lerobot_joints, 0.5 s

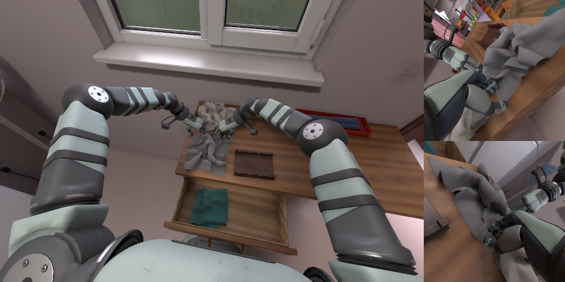R joints 94 -1 42 46 7 -53 -101, 566 30 812, 0 0 -100, -20 98 0, 14, tips 13 28 103, 18 54 105, 3 55 105, -11 51 102. L joints 104 25 31 69 0 -46 -104, 557 163 813, 1 -1 -100, 1 100 0, 30, tips 13 -18 104, 18 -60 106, 3 -61 105, -10 -61 102. Torso joints 691. Base. Head 10 55. Camera 124 14 1413, 56 10 -82, 17 -98 0
{"right_j1.pos": 94.1, "right_j2.pos": -1.1, "right_j3.pos": 41.6, "right_j4.pos": 46.1, "right_j5.pos": 7.4, "right_j6.pos": -53.4, "right_j7.pos": -101.1, "right_grip.pos": 17, "right_thumb_x.pos": 13.3, "right_thumb_y.pos": 28.0, "right_thumb_z.pos": 103.3, "right_index_x.pos": 17.8, "right_index_y.pos": 53.8, "right_index_z.pos": 104.6, "right_middle_x.pos": 3.1, "right_middle_y.pos": 55.0, "right_middle_z.pos": 104.5, "right_ring_x.pos": -10.6, "right_ring_y.pos": 51.0, "right_ring_z.pos": 102.0, "left_j1.pos": 104.4, "left_j2.pos": 25.4, "left_j3.pos": 30.7, "left_j4.pos": 69.4, "left_j5.pos": -0.3, "left_j6.pos": -46.5, "left_j7.pos": -103.7, "left_grip.pos": 37, "left_thumb_x.pos": 12.6, "left_thumb_y.pos": -18.2, "left_thumb_z.pos": 104.3, "left_index_x.pos": 17.6, "left_index_y.pos": -60.1, "left_index_z.pos": 105.6, "left_middle_x.pos": 3.3, "left_middle_y.pos": -60.5, "left_middle_z.pos": 105.4, "left_ring_x.pos": -10.1, "left_ring_y.pos": -61.2, "left_ring_z.pos": 101.8, "t1.pos": 690.8, "forward.pos": 0.0, "left.pos": 0.0, "turn_left.pos": 0.0, "pan.pos": 10.0, "tilt.pos": 55.1}

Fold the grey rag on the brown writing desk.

{"right_j1.pos": 93.1, "right_j2.pos": -1.7, "right_j3.pos": 41.1, "right_j4.pos": 44.6, "right_j5.pos": 7.4, "right_j6.pos": -54.0, "right_j7.pos": -101.2, "right_grip.pos": 0, "right_thumb_x.pos": 15.5, "right_thumb_y.pos": 51.4, "right_thumb_z.pos": 93.7, "right_index_x.pos": 16.8, "right_index_y.pos": 38.8, "right_index_z.pos": 100.3, "right_middle_x.pos": 4.1, "right_middle_y.pos": 45.4, "right_middle_z.pos": 102.4, "right_ring_x.pos": -10.6, "right_ring_y.pos": 48.9, "right_ring_z.pos": 102.0, "left_j1.pos": 103.7, "left_j2.pos": 25.1, "left_j3.pos": 30.7, "left_j4.pos": 68.5, "left_j5.pos": -0.3, "left_j6.pos": -46.9, "left_j7.pos": -103.6, "left_grip.pos": 39, "left_thumb_x.pos": 12.8, "left_thumb_y.pos": -17.6, "left_thumb_z.pos": 104.2, "left_index_x.pos": 17.7, "left_index_y.pos": -61.9, "left_index_z.pos": 106.2, "left_middle_x.pos": 3.0, "left_middle_y.pos": -62.1, "left_middle_z.pos": 106.2, "left_ring_x.pos": -10.1, "left_ring_y.pos": -61.6, "left_ring_z.pos": 101.8, "t1.pos": 690.3, "forward.pos": 0.0, "left.pos": 0.0, "turn_left.pos": 0.0, "pan.pos": 10.1, "tilt.pos": 55.0}
